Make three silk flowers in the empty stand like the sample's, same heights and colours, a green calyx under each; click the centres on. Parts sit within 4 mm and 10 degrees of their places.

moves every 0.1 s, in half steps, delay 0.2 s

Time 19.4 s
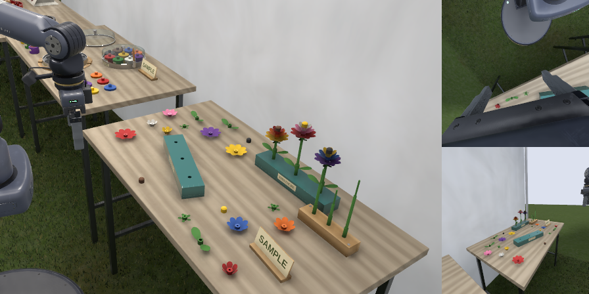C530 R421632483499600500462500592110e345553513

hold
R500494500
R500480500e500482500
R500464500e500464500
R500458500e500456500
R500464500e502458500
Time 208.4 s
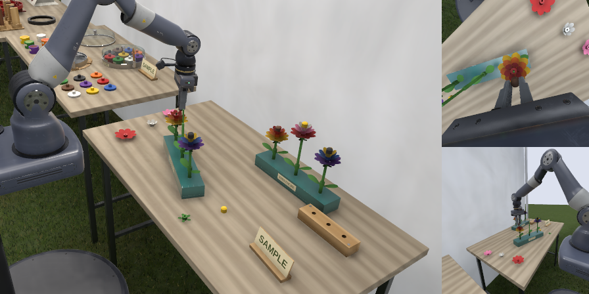C530 R476669605493600498473500596018e419560572

R492508497
R496510497
R498510498
R498510498
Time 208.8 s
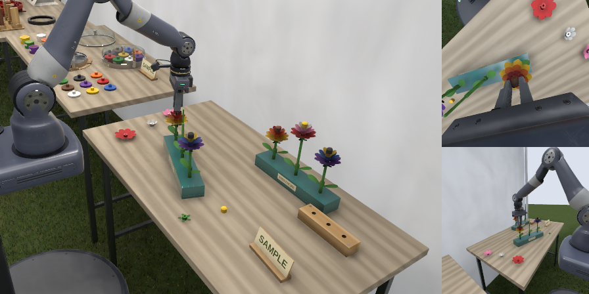C530 R473671604493600498473500596018e419560572

R500510498
R500506498
hold
hold
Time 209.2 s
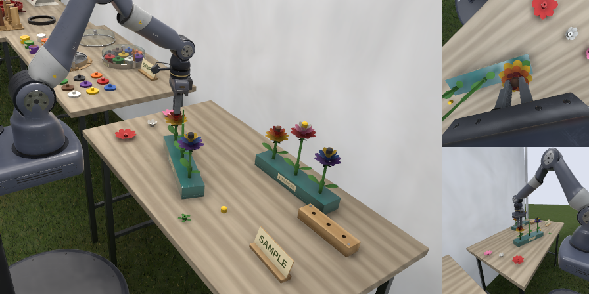C530 R473673604493600498473500596018e420561573

R498504498
R498510500
R498518498
R498526498
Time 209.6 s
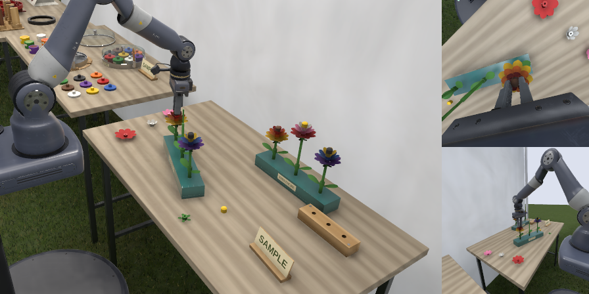C530 R473673604493600498473500596018e420561573

R496526497
R496522497
R496512497
R496500497
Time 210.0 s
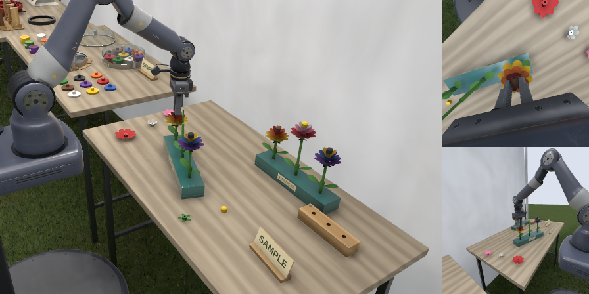C530 R473674604494600498473500596018e420561573

R496494497
R496488497
hold
hold
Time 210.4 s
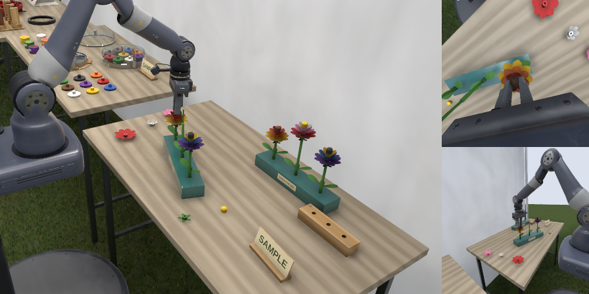C530 R473673604493600498473500596018e420561572

hold
R500502498
R500506498
R498506498
R498502498500500500510
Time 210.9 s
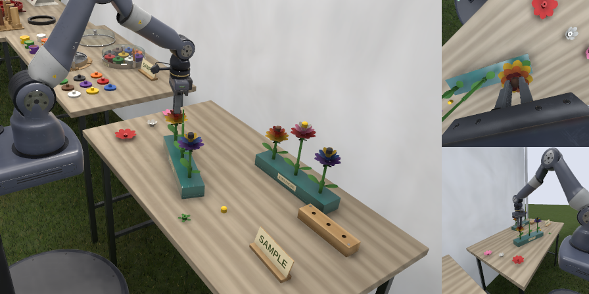C530 R473673604493600498473500596018e420561573

R498498500500500500505
hold
hold
hold
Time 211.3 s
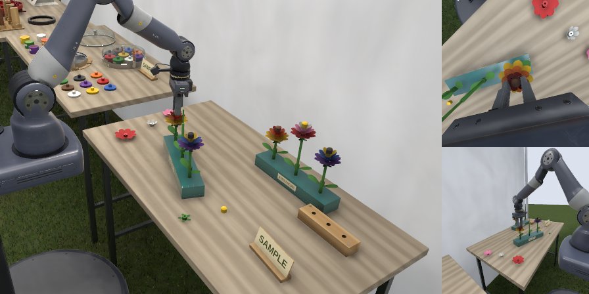C530 R473673604493600498473500596023e420561573

hold
R499480496
R498462488
R491466464500502498500
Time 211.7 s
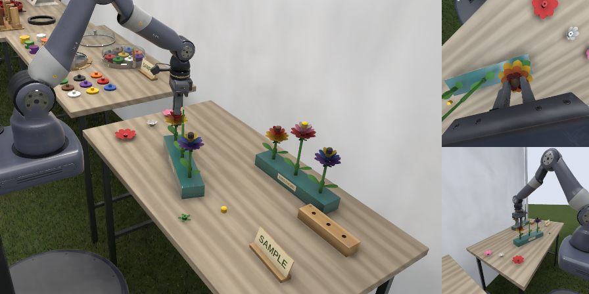C530 R473672604493600498473500596023e419560572

R484482437500504498500
R482500413500506498500
R483514399500508498500
R486524393500508498500
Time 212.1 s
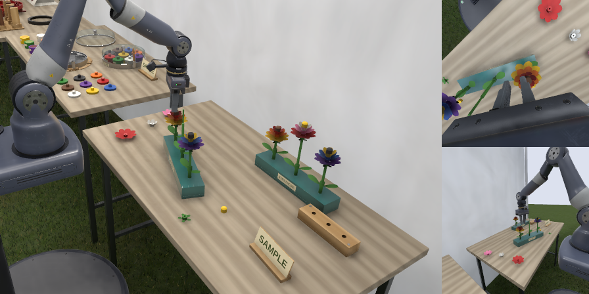C530 R470668592494600499476500597023e414555565

R490526392500508498500
R496528395500508498500
R500530395498510498500
R506532396498510498500
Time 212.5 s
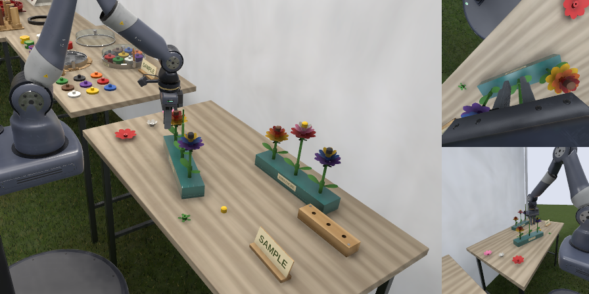C530 R467673569496600500482499598023e413553555

R512532397499510496500
R518534395501510496500
R522534398500508498500
R529534403498508498500
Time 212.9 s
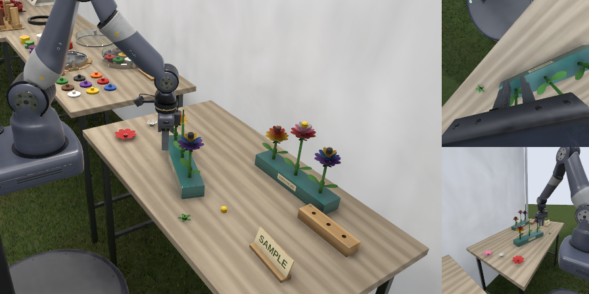C530 R469681547498600500490499599023e418555546

R535536404498508498500
R543538407499508496500
R550542412499508496500
R555548423
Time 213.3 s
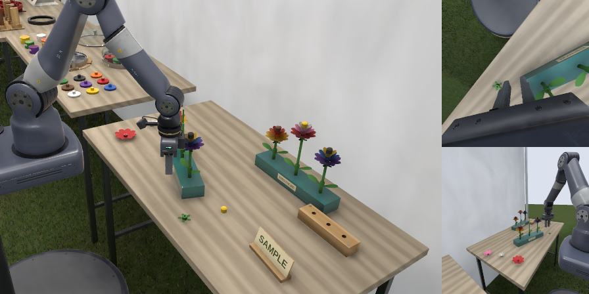C530 R475689525499600501496499600023e427561535

R555554437498502500500
R542558457498502500500
R523552479
R509528495
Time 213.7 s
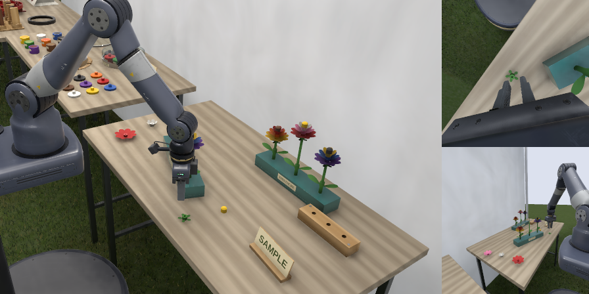C530 R486702511500600500499500600023e438573526

R502510500500500498500
hold
hold
hold
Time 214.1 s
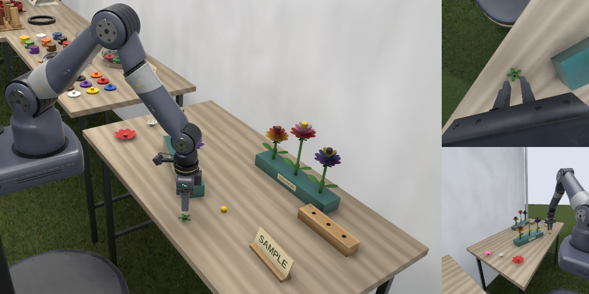C530 R487704510500600500499500600023e440576525

hold
R500498502
R499498504
hold
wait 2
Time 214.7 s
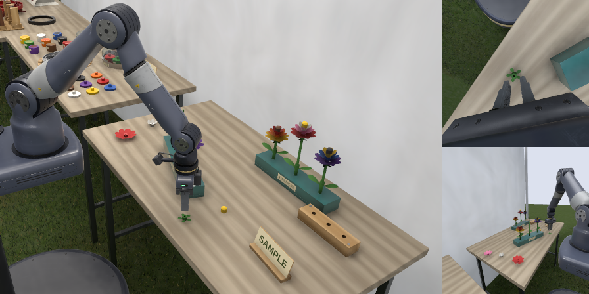C530 R487704511500600500499500600023e440576525

R498516498
R499534496500502500500
R499538496
R498530498
R500520498
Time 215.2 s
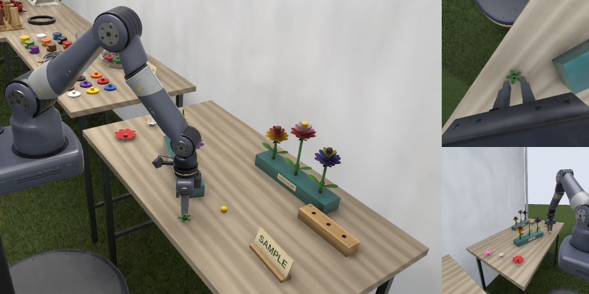C530 R487709510500600500499500600023e443580524

R498514500
R498508500
R498504500
hold
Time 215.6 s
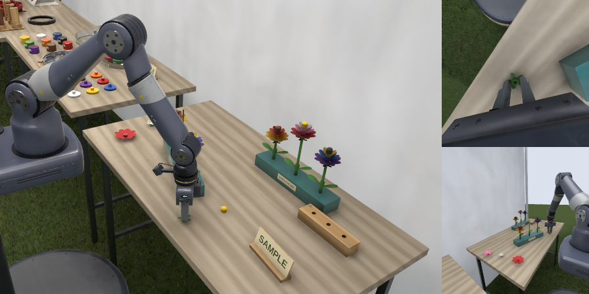C530 R487714510500600500499500600023e445582523

hold
R500500500500500500497
hold
R498498500500500500497
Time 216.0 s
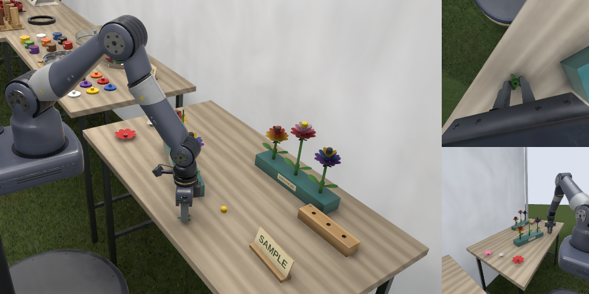C530 R487714510500600500499500600020e445582523

R498498502
R498498502500500500497
hold
R500500500500502500497
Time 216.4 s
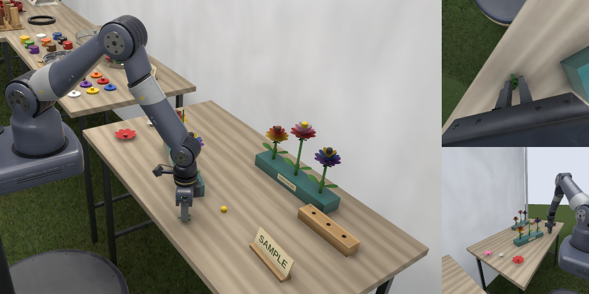C530 R487714510500600500499500600015e445582523

hold
R500498500500500500500
hold
hold
R498476500
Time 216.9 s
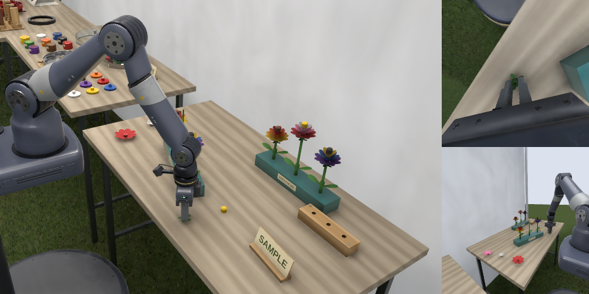C530 R487714510500600500500500600015e445582523

R496448501
R491422505500496500500
R486406512500492500500
R479400521500488500500
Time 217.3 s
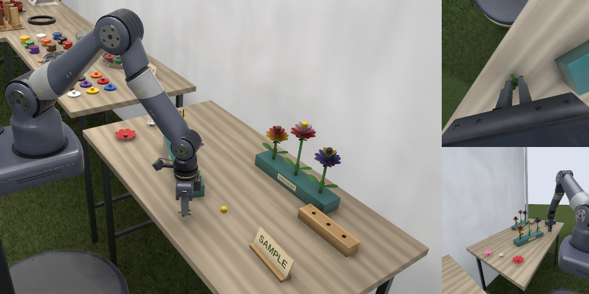C530 R486704510500600500499500600015e440576525

R471406532500486500500
R466412544500486500500
R462418553500484500500
R463426562500484502500
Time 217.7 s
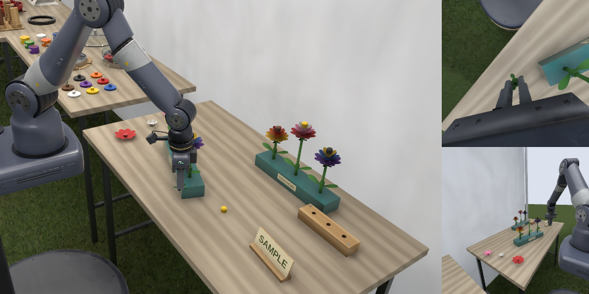C530 R481684517500600500489500599015e426561532

R466430570500484502500
R473438577500484500500
R479442582502484500500
R488446589502482500500
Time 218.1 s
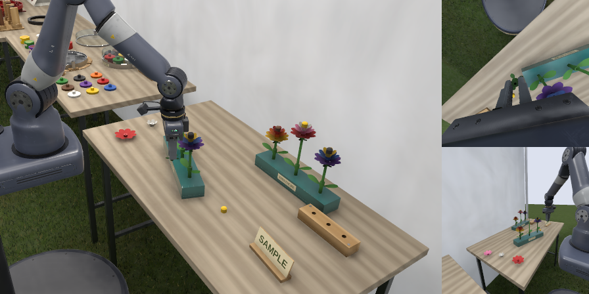C530 R475669532500600499477501597015e413552540

R498450591502482500500
R508454592500484502500
R516456591500486502500
R526460592502486500500
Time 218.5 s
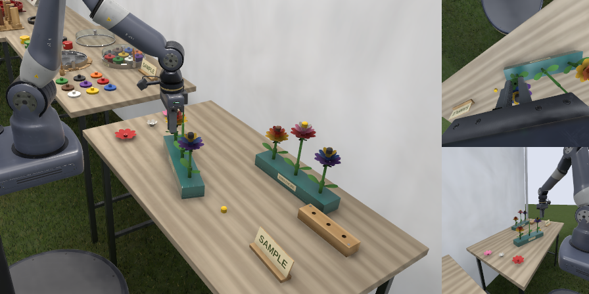C530 R474657552500600499465501594015e406549547

R534464589502486500500
R541474582502486500500
R546484577502488500500
R539504558
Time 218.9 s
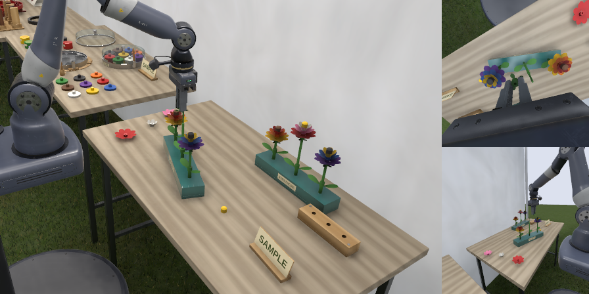C530 R482650571500600500455500589015e409551554

R524518533500498500500
R510514514
R504504503
hold
